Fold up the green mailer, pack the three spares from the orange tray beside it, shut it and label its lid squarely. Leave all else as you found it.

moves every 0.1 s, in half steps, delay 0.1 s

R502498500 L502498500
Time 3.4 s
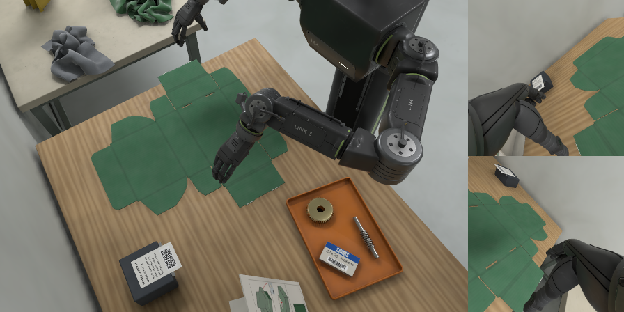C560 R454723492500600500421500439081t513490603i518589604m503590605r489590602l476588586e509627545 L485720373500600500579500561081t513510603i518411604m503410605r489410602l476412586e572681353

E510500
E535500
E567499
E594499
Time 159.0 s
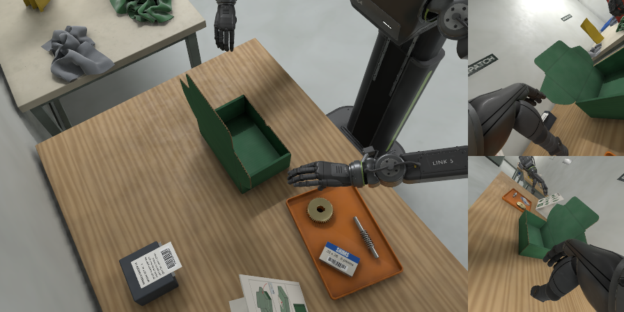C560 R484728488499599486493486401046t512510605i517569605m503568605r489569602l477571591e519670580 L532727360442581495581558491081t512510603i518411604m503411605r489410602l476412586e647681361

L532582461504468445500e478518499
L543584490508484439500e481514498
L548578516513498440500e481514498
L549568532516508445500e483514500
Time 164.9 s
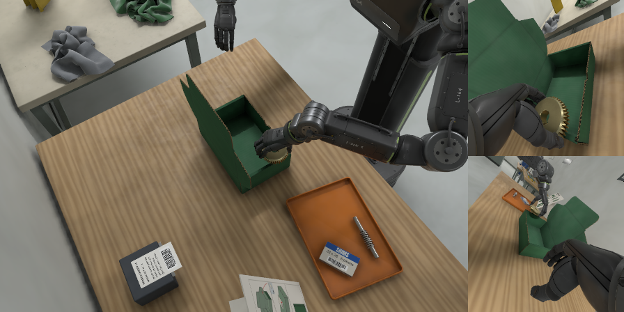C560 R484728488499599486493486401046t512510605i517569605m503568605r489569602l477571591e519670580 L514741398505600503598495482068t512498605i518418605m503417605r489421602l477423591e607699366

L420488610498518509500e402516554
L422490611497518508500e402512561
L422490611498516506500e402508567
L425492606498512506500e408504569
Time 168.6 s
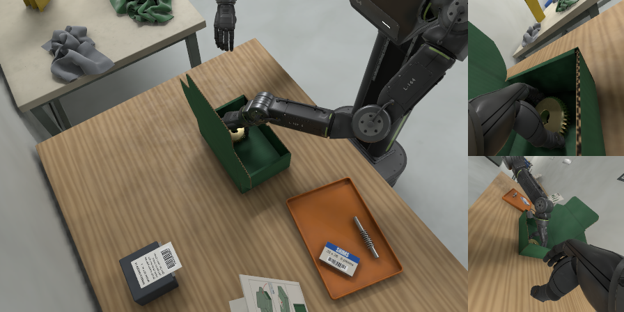C560 R484728488499599486493486401046t512510605i517569605m503568605r489569602l477571591e519670580 L485767429500600500595500468070t513499605i518418605m503417605r489421602l477423591e576711395

Lt499501500i500499500m500498500r500498500l500499499
Lt499501500i500498500m500498500r500497500l500498499
Lt499501500i500498500m500497500r500497500l500496499
Lt500508499i500495499m500496500r500494500l500493497
Lt500507499i500497499l500493497
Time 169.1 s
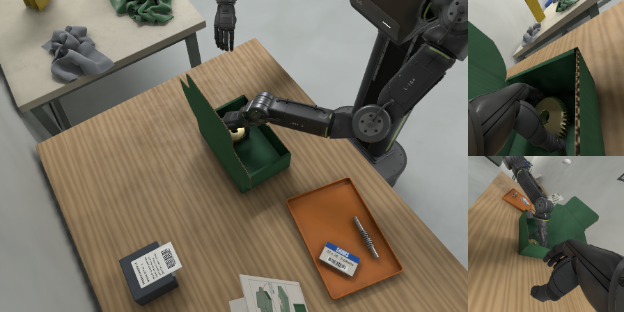C560 R484728488499599486493486401046t512510605i517569605m503568605r489569602l477571591e519670580 L485767429500600500595500468077t512503604i518414605m503413605r489417602l477421590e576711395

Lm501499500l499494497
Lt500501500m501502500
L503488500i499501501
L503468500t500499500m500501500
L503446500
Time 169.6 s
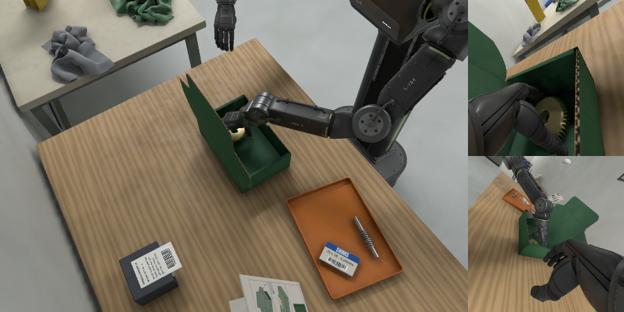C560 R484728488499599486493486401046t512510605i517569605m503568605r489569602l477571591e519670580 L485767429500600500595500468081t512509604i518411604m504413605r489413602l477415587e576711395

L502432501e491474478
L503418500
L501404498
L507404490500498500500
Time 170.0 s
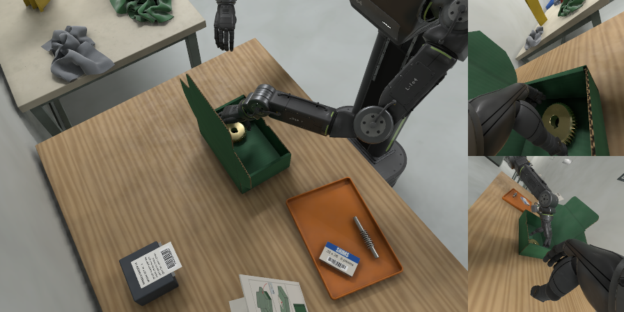C560 R484728488499599486493486401046t512510605i517569605m503568605r489569602l477571591e519670580 L485757429500600500595500468081t512508604i517413605m504413605r489413602l477415587e576708391

L515416476501494498500
L530438450500486497500
L544458421500478497500
L555476396498472496500
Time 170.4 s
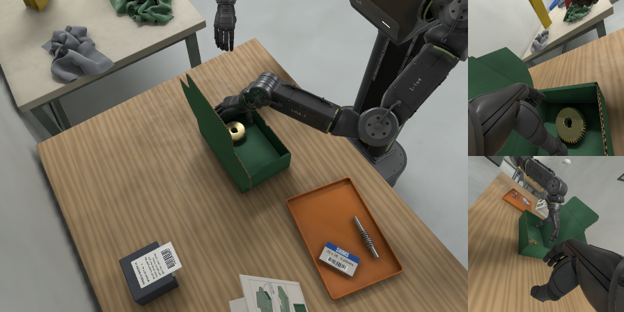C560 R484728488499599486493486401046t512510605i517569605m503568605r489569602l477571591e519670580 L487743426500600500596500471081t512508604i517413605m504413605r489413602l477415587e577704386

L565490384501468496500
L570498377501464496500
L572506377500462497500e586492442
L577508378501460498500
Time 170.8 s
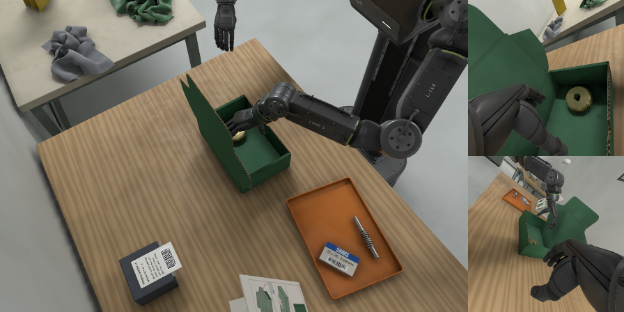C560 R484728488499599486493486401046t512510605i517569605m503568605r489569602l477571591e519670580 L496741409502600500599498488081t512508604i517413605m504413605r489413602l477415587e588703376

L580512380502460501500
L582512381503458502500
L583516382502456504500
L586518385504456505500
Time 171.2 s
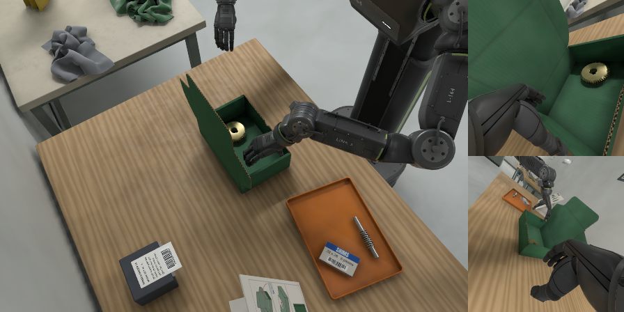C560 R484728488499599486493486401046t512510605i517569605m503568605r489569602l477571591e519670580 L509742389501600502599499510081t512508604i517413605m504413605r489413602l477415587e604702368

L587518388505454506500
L588518389504454505500
L587518388504454505500
L585518386502454504500
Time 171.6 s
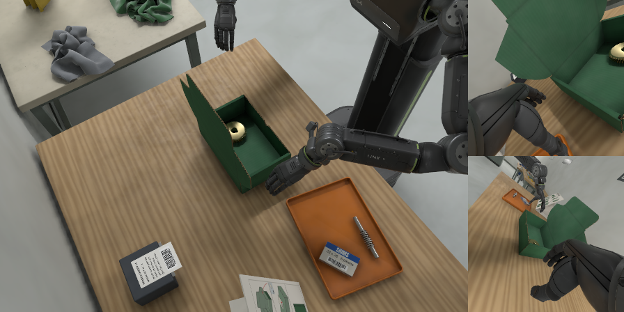C560 R484728488499599486493486401046t512510605i517569605m503568605r489569602l477571591e519670580 L522745371497600504594501535081t512508604i517413605m504413605r489413602l477415587e620700364

L584518385500454503500e570468490
L582516384498454499500
L579514384497454498500
L579512384496454495500
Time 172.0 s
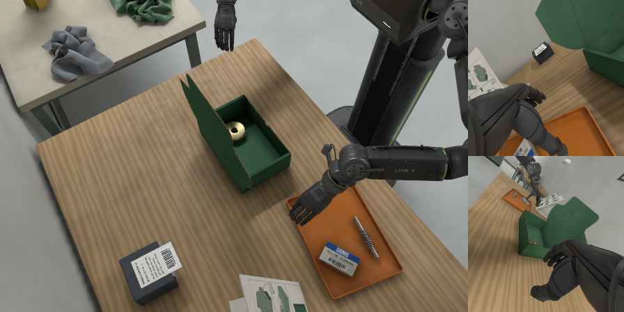C560 R484728488499599486493486401046t512510605i517569605m503568605r489569602l477571591e519670580 L536748352494600504581502558081t512508604i517413605m504413605r489413602l477415587e633695363

L576510382496454492500
L571510388496456492500
L562508401496462492500
L548506426496472492500
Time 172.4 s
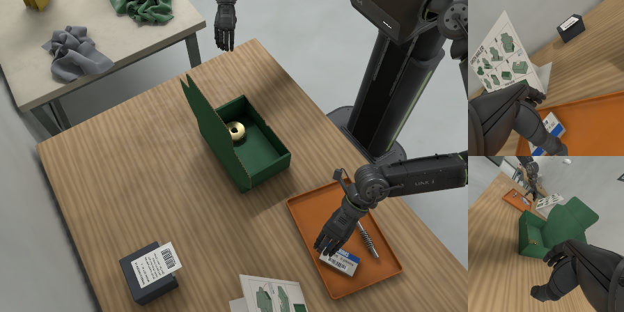C560 R485728488499599486493486401046t512510605i517569605m503568605r489569602l477571591e519670580 L548750333497600502564501577081t512508604i517413605m504413605r489413602l477415587e638692362

hold
L514500481
hold
L503498500
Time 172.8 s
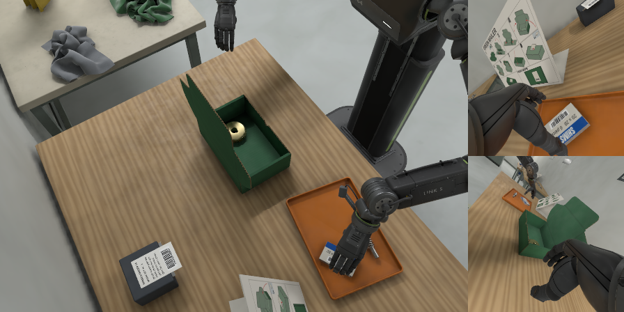C560 R485728488499599486493486401046t512510605i517569605m503568605r489569602l477571591e519670580 L554751324500600500554500584081t512508604i517413605m504413605r489413602l477415587e639691362

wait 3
L500500503
hold
L500500503
hold
hold
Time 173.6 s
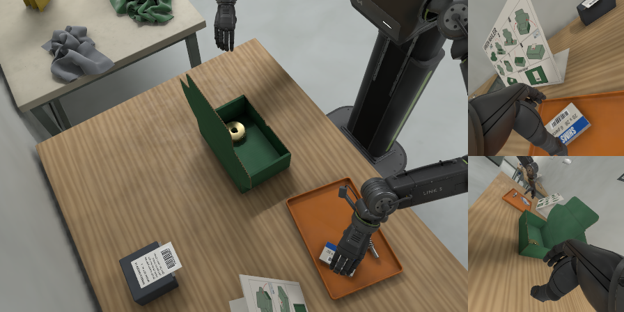C560 R484728488499599486493486401046t512510605i517569605m503568605r489569602l477571591e519670580 L554751324500600500554500584081t512508604i517413605m504413605r489413602l477415587e639691362

L499524502t500492501i500506501m500505500r500505500l500504502
L497548500
L497562500500498500500i500505500m500505500r500505500l500504502
L499560502i500503500m500505500r500504500
L500554503t500496500i501500500m500501500
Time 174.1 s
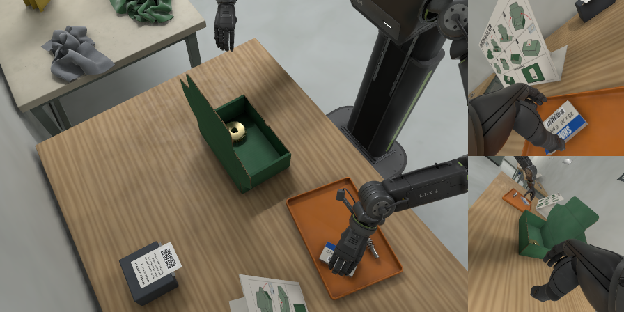C560 R485728488499599486493486401046t512510605i517569605m503568605r489569602l477571591e519670580 L554757323501600500554500584070t512501605i517419606m504418605r489418602l477419590e637694363

L502548501499500502500t501486501i500505501m500503500e488518506
L502534501t500498500i500501500m500501500
Lt500504500
Li500499499
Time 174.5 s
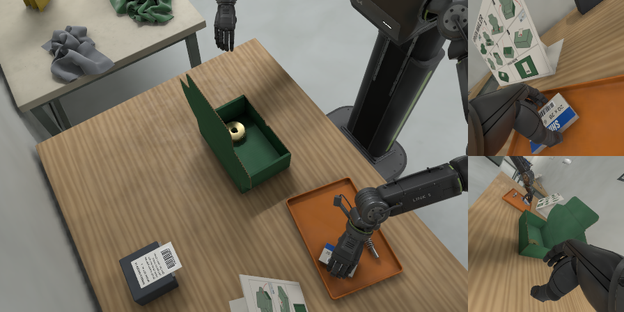C560 R485728488499599486493486401046t512510605i517569605m503568605r489569602l477571591e519670580 L553766324500600500553500585058t513493605i517422606m504421605r489421602l477420590e635698364

L502500501
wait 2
Lt500497500i500505500m500505500r500505500l500504502
hold
Li500505500m500505500r500505500l500504501
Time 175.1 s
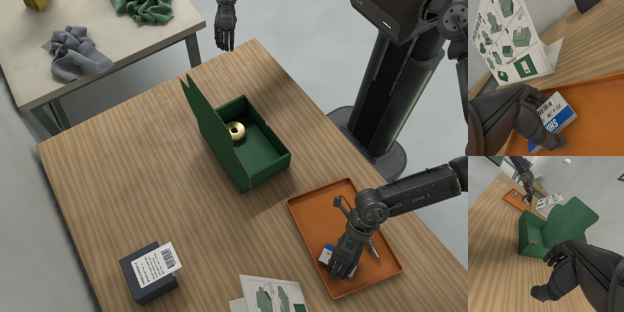C560 R484728488499599486493486401046t512510605i517569605m503568605r489569602l477571591e519670580 L553767324500600500553500585064t513499605i518423605m504422605r489422602l477421590e635698364

Lt500497500i500505500m500505500r500505500l500505501
Li500505500m500505500r500505500l500506500
Lt500497500i500505500m500505500r500505500l500505500
Lt500502500i500501500m500505500r500505500l500505500
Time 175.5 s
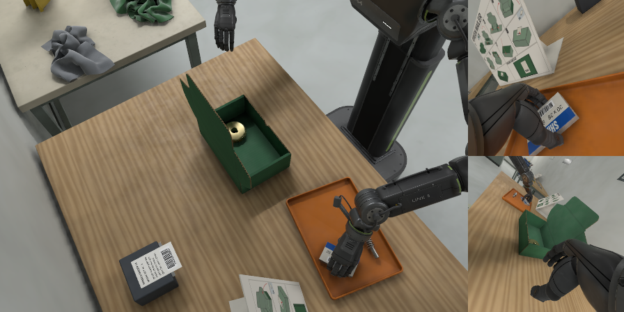C560 R484728488499599486493486401046t512510605i517569605m503568605r489569602l477571591e519670580 L553767324500600500553500585054t513496605i517429605m504429605r489429602l477428592e635698364

Lt500501500m499500500r500505500l500504500
Lt500491500i500504500m500501500
Lt501482499i500508499m500503499
Lt501477498i500511499m500505499r500503499
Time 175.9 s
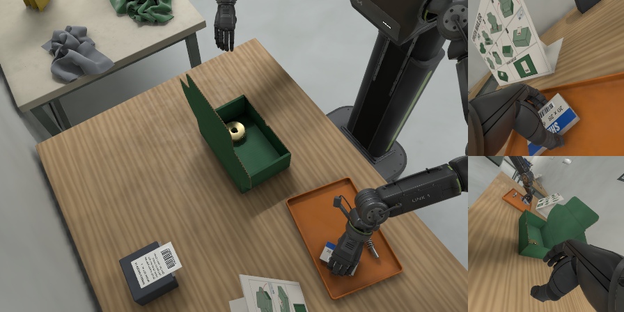C560 R484728488499599486493486401046t512510605i517569605m503568605r489569602l477571591e519670580 L553767324500600500553500585053t513497605i517431605m503431605r489433602l477434592e635698364

Lt500479498r500504499
L502490501t500478498i500513499m500507499l500502500
L502476501t500478497
L502458501r501504500
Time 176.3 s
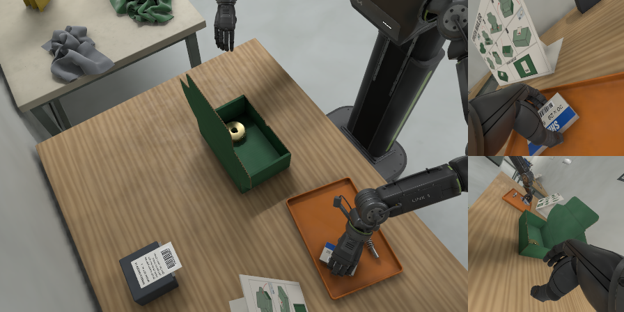C560 R484728488499599486493486401046t512510605i517569605m503568605r489569602l477571591e519670580 L553766324500600500553500585050t513494605i518432605m503432605r489433602l477434592e635698364

L502444501
L502430501
L502416501
L502426501
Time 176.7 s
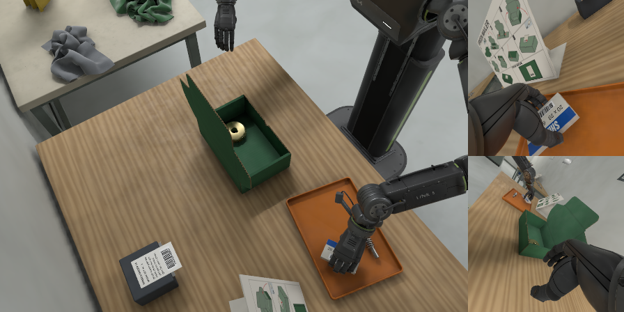C560 R484728488499599486493486401046t512510605i517569605m503568605r489569602l477571591e519670580 L553759324500600500553500585049t514494605i518432606m503432605r490433602l477436592e637694363

L502450501
hold
hold
hold
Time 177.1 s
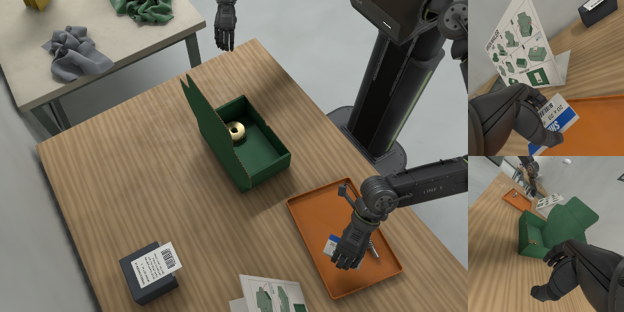C560 R485728488499599486493486401046t512510605i517569605m503568605r489569602l477571591e519670580 L553749324500600500553500585049t514494605i518432606m503432605r490433602l477436592e639690361

L502498501
L500498503500502500500
L492496517500512500500
L483494532500524500500t499478497
L474494548500534500500
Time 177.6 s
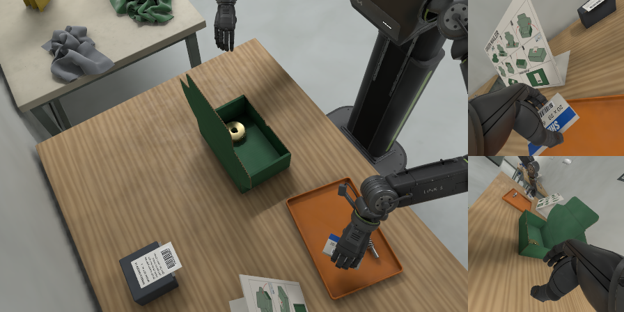C560 R485728488499599486493486401046t512510605i517569605m503568605r489569602l477571591e519670580 L553749324500600500555500584049t514494605i518432606m503432605r490433602l477436592e639690361

L468492559500542500500
L464492565500548500500
L462490567502550501500
L463490570502550501500
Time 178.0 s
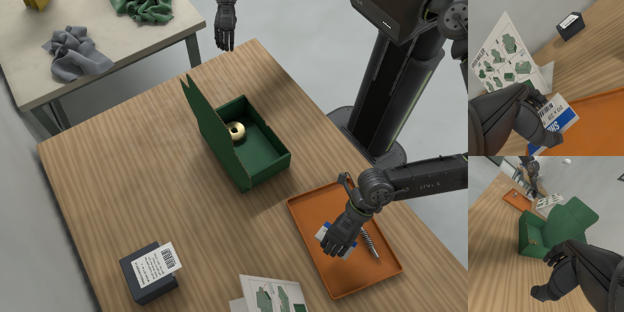C560 R484728488499599486493486401046t512510605i517569605m503568605r489569602l477571591e519670580 L548748332500600500571500570049t513494605i518432606m503432605r490433602l477436592e638690361

L464490568502550501500
L463490570500550500500
L462492567500550500500
L461492568502550501500
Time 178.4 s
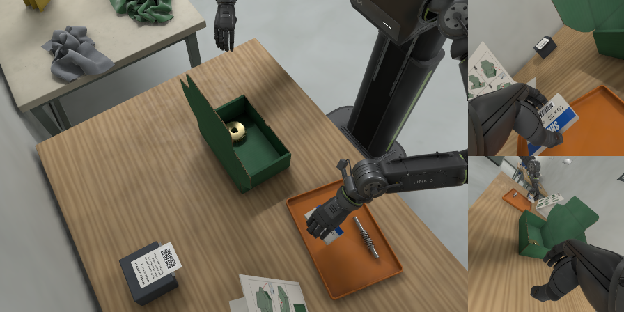C560 R484728488499599486493486401046t512510605i517569605m503568605r489569602l477571591e519670580 L542747343500600500588500547049t513494605i518432606m503432605r490433602l477436592e637691361

L461492568502550501500
L464490568502550501500
L464490568500550500500e464504498
L464490568500550500500
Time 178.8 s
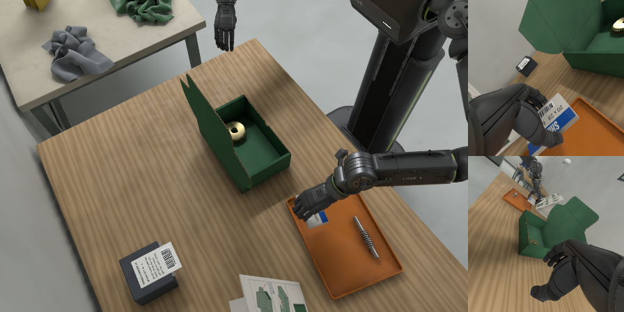C560 R484728488499599486493486401046t512510605i517569605m503568605r489569602l477571591e519670580 L535746354500600500598500521049t513494605i518432606m503432605r490433602l477436592e632692361

L461490568500550500500
L462490567502550501500
L462492567502550501500
L462492567502550501500
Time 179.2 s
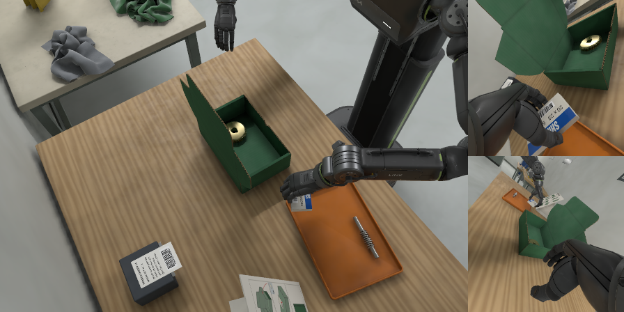C560 R484728488499599486493486401046t512510605i517569605m503568605r489569602l477571591e519670580 L529744365500600500600500492049t513494605i518432606m503432605r490433602l477436592e626693361

L462490567500550500500
L463490570500550500500
L463490570500550500500
L463490570502550501500
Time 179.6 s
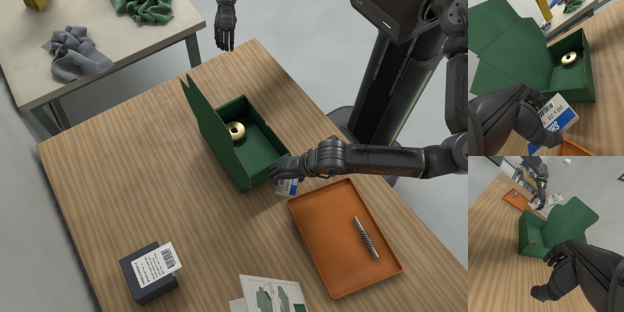C560 R484728488499599486493486401046t512510605i517569605m503568605r489569602l477571591e519670580 L522743376500600500594500465049t513494605i518432606m503432605r490433602l477436592e617695362

L462490567502550501500
L462492567500550500500
L462490567500548500500
L464490568500548500500
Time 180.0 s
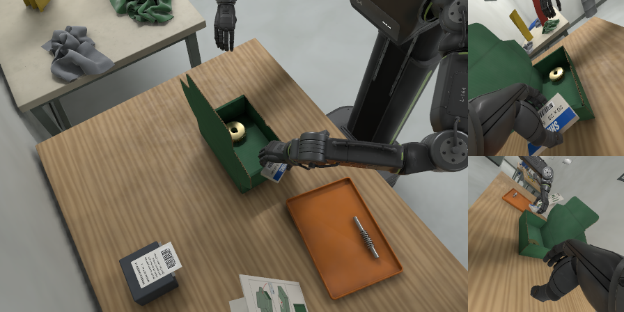C560 R484728488499599486493486401046t512510605i517569605m503568605r489569602l477571591e519670580 L516742387500600500580500440049t513494605i518432606m503432605r490433602l477436592e607697365

L465490566502548501500
L467492560502544501500
L472492551499538502500
L482494534499524502500
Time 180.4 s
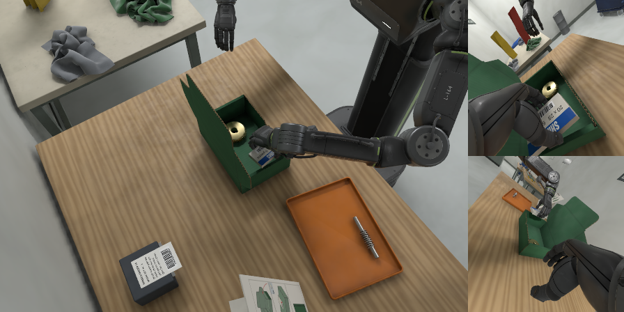C560 R484728488499599486493486401046t512510605i517569605m503568605r489569602l477571591e519670580 L509741398500600500561500421049t513494605i518432606m503432605r490433602l477436592e595698369

hold
L501498506500504500500
hold
hold
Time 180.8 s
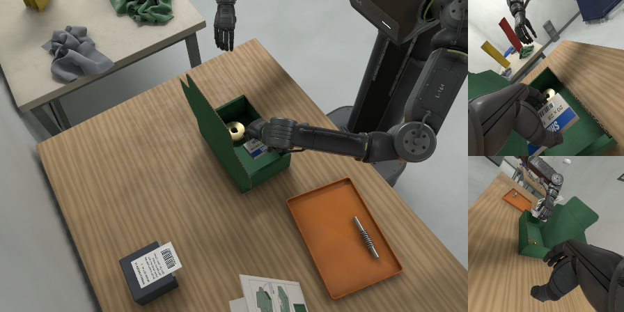C560 R484728488499599486493486401046t512510605i517569605m503568605r489569602l477571591e519670580 L507740402500600500552500415049t513494605i518432606m503432605r490433602l477436592e590698372

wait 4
L504498498
hold
hold
hold
L492528494
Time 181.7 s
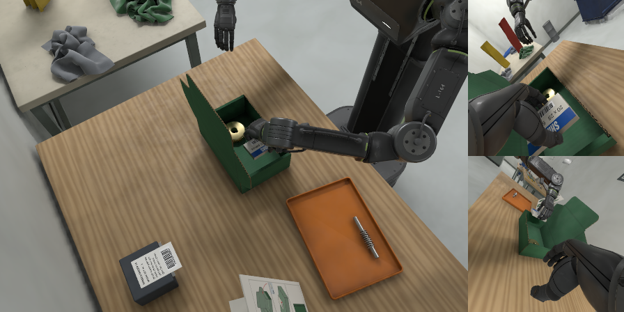C560 R484728488499599486493486401046t512510605i517569605m503568605r489569602l477571591e519670580 L507740402500600500552500415049t513494605i518432606m503432605r490433602l477436592e590698372

L484558488
L481590488e476524529
L487604490
L494594495
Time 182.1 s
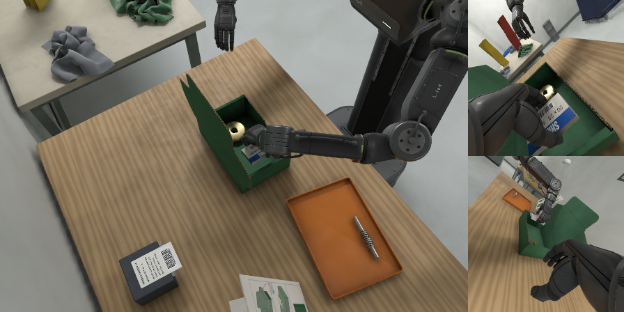C560 R484728488499599486493486401046t512510605i517569605m503568605r489569602l477571591e519670580 L505748400500600500552500415049t513494605i518432606m503432605r490433602l477436592e588700374

L500578497
L503556500t501478498i499512498m501506499r500504499
L503542500
L503534500
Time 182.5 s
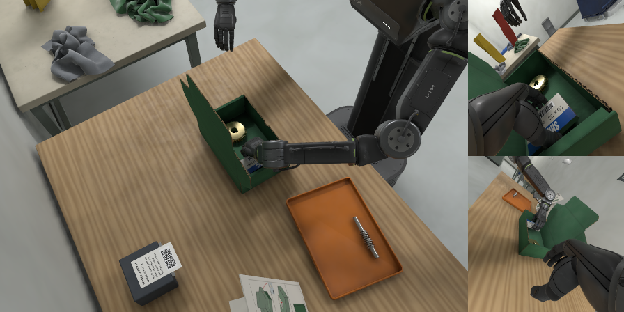C560 R484728488499599486493486401046t512510605i517569605m503568605r489569602l477571591e519670580 L504762400500600500552500415049t513494605i518432606m503432605r490433602l477436592e586705379

L503528500
L503518500
L503510500
hold
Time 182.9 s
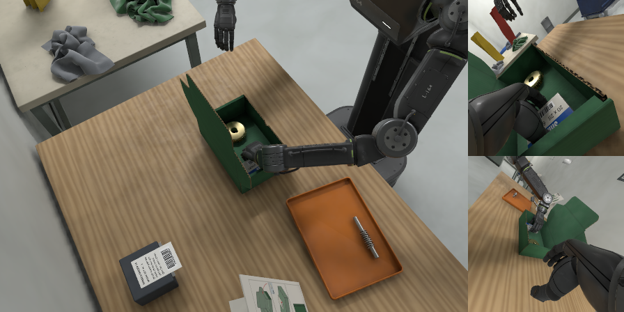C560 R484728488499599486493486401046t512510605i517569605m503568605r489569602l477571591e519670580 L504767400500600500552500415049t513495605i517433605m504433605r489434602l477436592e586707381

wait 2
Lt500483499i500509499m500504500r500502500
Lt500494500i500503500m500501500r500501500
Lt500501500i500499500m500499500r500499500l500499500
Lt500501500i500499500m500499500r500499500l500498500
Lt500501500i500498500m500498500r500498500l500497500
Lt500502500i500498500m500497500r500497500l500497500
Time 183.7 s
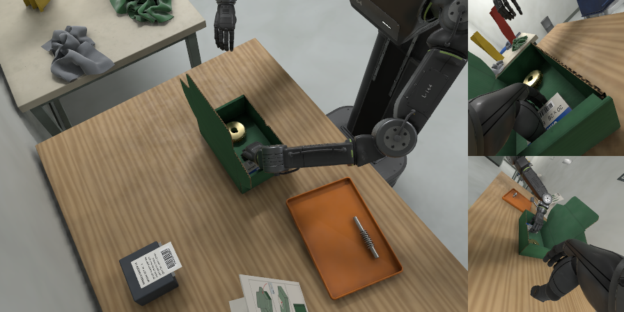C560 R484728488499599486493486401046t512510605i517569605m503568605r489569602l477571591e519670580 L504767400500600500552500415054t513497605i517431605m504431605r489432602l477434592e586707381

Lt500504500i500494500m500493500r500494500l500496500
Lt500503500i500494500m500491500r500492500l500492500
Lt499500500m500491500l500492500
Lt499497500
L503496500l500497499
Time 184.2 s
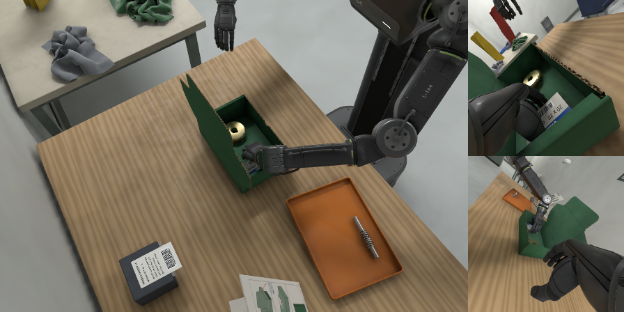C560 R484728488499599486493486401046t512510605i517569605m503568605r489569602l477571591e519670580 L504767400500600500552500415063t513500605i517425605m504425605r489425602l477426592e586707381

L503478500m499498500
L503458500m500501500
L503438500m500503500
L502426501
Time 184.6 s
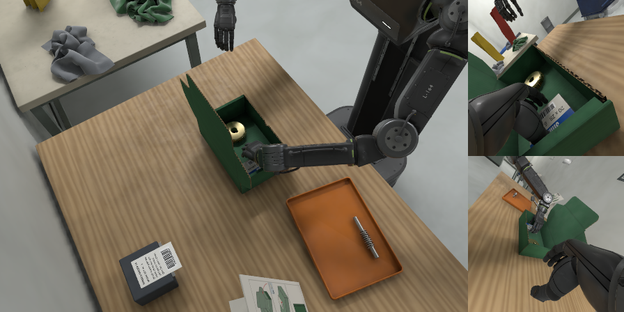C560 R484728488499599486493486401046t512510605i517569605m503568605r489569602l477571591e519670580 L504765400500600500552500415063t512498605i517424605m503421605r489423602l477422591e586706380

L503410500m500502500
L504400498e504460471
L514408488500494500500e515462466
L526428479501488498500e532470464
